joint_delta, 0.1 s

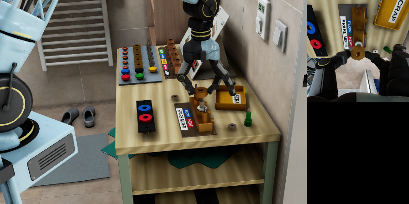R joints 17 30 -3 109 3 40 32, 650 -207 136, 1 0 -100, 59 -81 0, 37, tips 0 -32 175, 30 108 170, 0 29 177, -30 98 175. Torso joints 485. Camera -374 -780 724, 70 53 -47, 58 -82 -6

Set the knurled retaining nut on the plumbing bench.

R455481456534532492646485t500514496i500501500m500478493r500499500
